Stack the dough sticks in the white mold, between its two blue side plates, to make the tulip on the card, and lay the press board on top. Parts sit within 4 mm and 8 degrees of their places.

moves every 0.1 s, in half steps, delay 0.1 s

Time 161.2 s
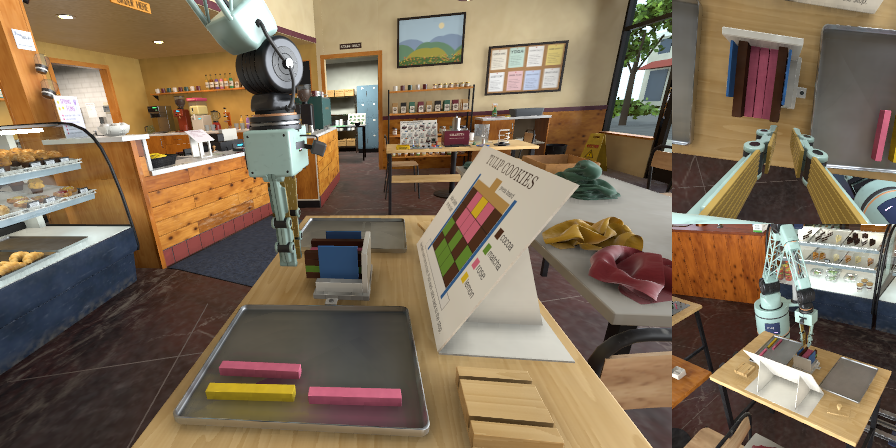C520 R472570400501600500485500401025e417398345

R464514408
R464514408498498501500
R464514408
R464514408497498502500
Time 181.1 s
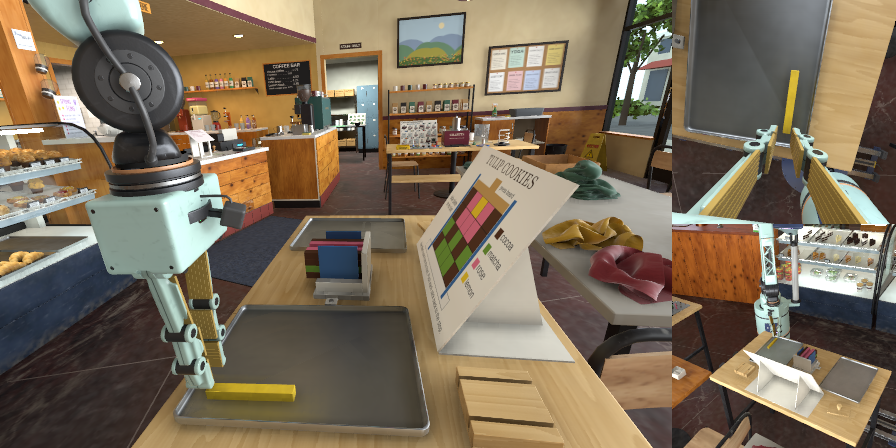C520 R451580337500600502491502400025e412386314

hold
hold
R501514502
R500528500
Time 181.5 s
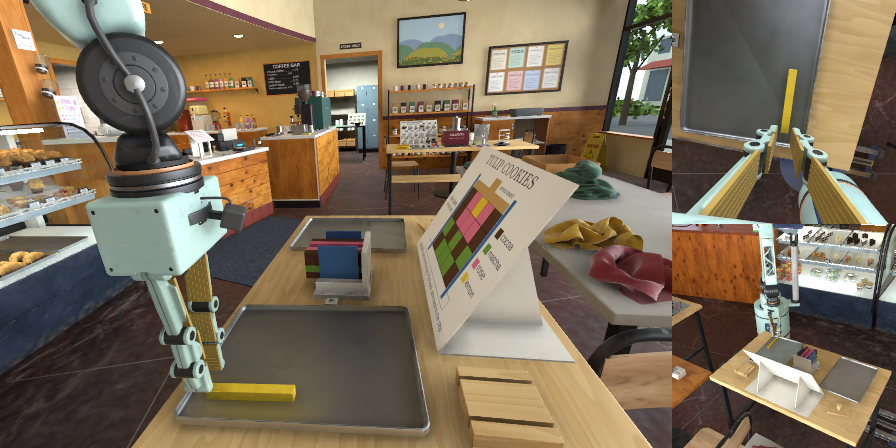C520 R451580337500600501491501400025e413386315

R500530500
R500522500
R501514502
hold
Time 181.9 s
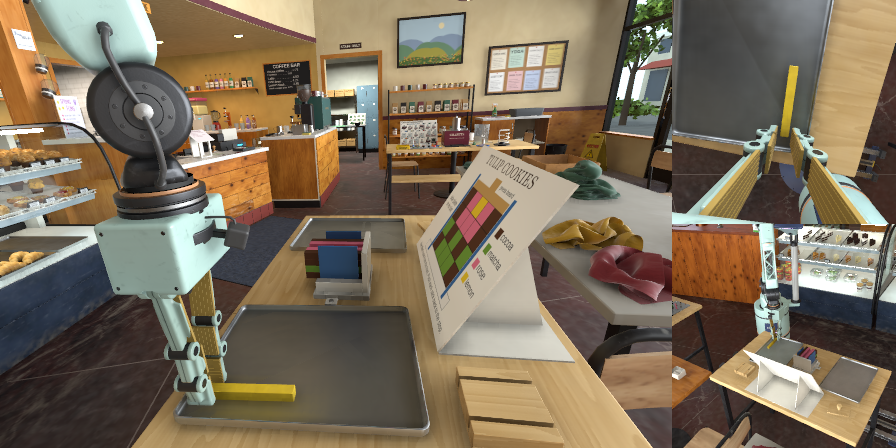C520 R451586337500600500491500400025e419389318

hold
R500500500500500500485
hold
hold
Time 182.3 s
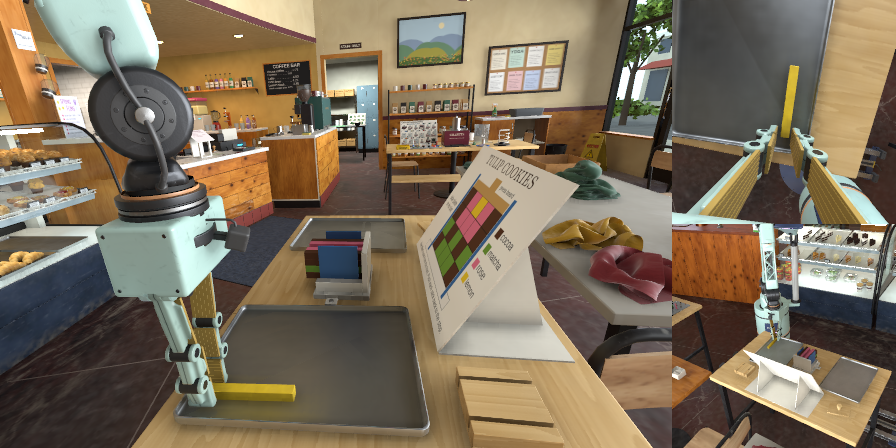C520 R451587337500600500491500400022e420390319

hold
R500498500
R500486500
R500474500
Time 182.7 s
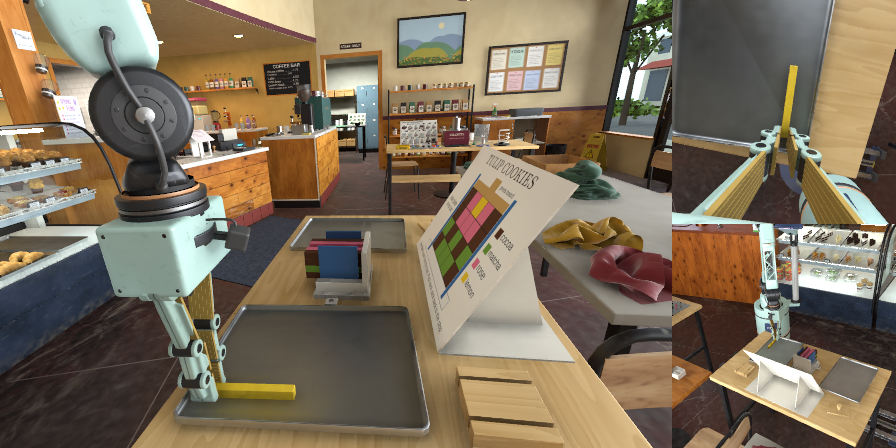C520 R451586337500600500491500400012e420390319

R499464498
R500464500
R500476500
hold
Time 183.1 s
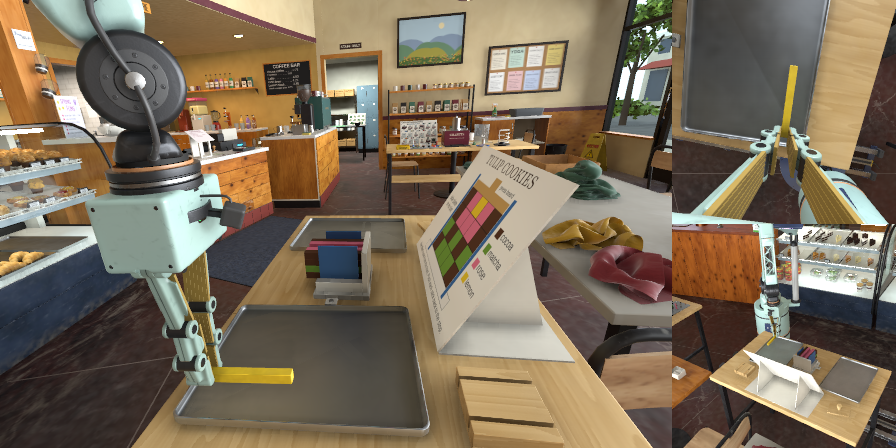C520 R451579337500600501491501400012e412386315

hold
hold
R510488529
R522478561
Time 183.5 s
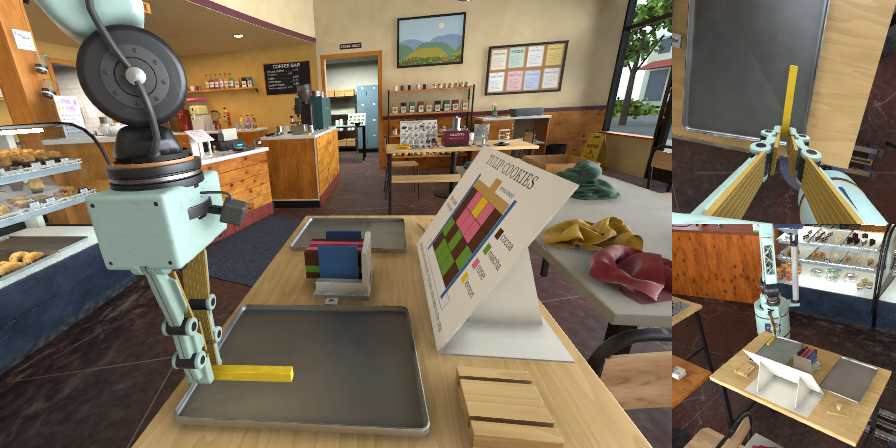C520 R451579337500600500491500400012e411385314

R529470583498502501500
R533468590500504500500
R534466596502504499500
R534468596
